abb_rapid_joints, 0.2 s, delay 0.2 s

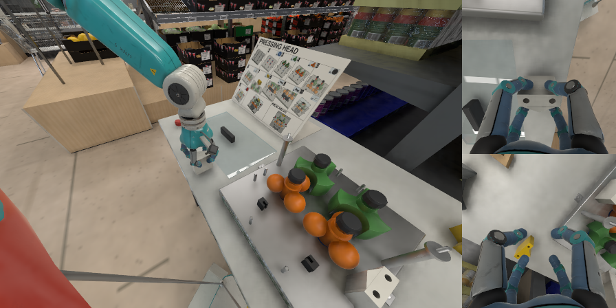R joints 42 70 -55 115 74 -82 1, 382 -339 1014, -1 1 -100, 63 78 0, 54, tips 0 -34 123, 34 0 123, 0 34 123, -34 0 123. L joints 66 53 -107 102 -112 49 -88, 372 272 875, 0 -1 -100, -94 -33 0, 32, tips 0 21 122, 21 0 122, 0 -24 123, -25 0 122. Torso joints 621. Base. Head 30 46. Camera 146 40 1216, 60 35 -72, 50 -87 0
T_ROB_R: MoveAbsJ [42.3,69.9,-55.5,114.9,74.3,-81.8,0.9], vmax, fine, tool0;
T_ROB_R: g_MoveTo 53.8;
T_ROB_R: Set_thumb [0.0,-33.7,122.8];
T_ROB_R: Set_index [33.7,0.0,122.8];
T_ROB_R: Set_middle [0.0,33.6,123.0];
T_ROB_R: Set_ring [-33.6,0.0,123.2];
T_ROB_L: MoveAbsJ [66.2,52.8,-107.0,102.2,-112.5,48.7,-88.0], vmax, fine, tool0;
T_ROB_L: g_MoveTo 31.9;
T_ROB_L: Set_thumb [0.0,20.9,122.4];
T_ROB_L: Set_index [21.5,0.0,122.4];
T_ROB_L: Set_middle [0.0,-24.4,122.8];
T_ROB_L: Set_ring [-24.9,0.0,122.5];
Set_torso [621.2];
Set_base [0.0,0.0,0.0];
Set_head [29.9,45.9];

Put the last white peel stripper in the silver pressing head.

T_ROB_R: g_MoveTo 53.4;
T_ROB_R: Set_thumb [0.0,-33.1,122.8];
T_ROB_R: Set_index [33.2,0.0,122.6];
T_ROB_R: Set_middle [0.0,33.3,123.0];
T_ROB_R: Set_ring [-33.3,0.0,123.2];
T_ROB_L: MoveAbsJ [67.8,54.5,-106.5,104.8,-111.6,50.1,-87.8], vmax, fine, tool0;
T_ROB_L: g_MoveTo 17.1;
T_ROB_L: Set_thumb [0.0,-1.6,109.4];
T_ROB_L: Set_index [-10.4,0.0,102.5];
T_ROB_L: Set_middle [0.0,9.6,101.8];
T_ROB_L: Set_ring [8.5,0.0,102.1];
Set_base [-0.1,0.0,0.0];
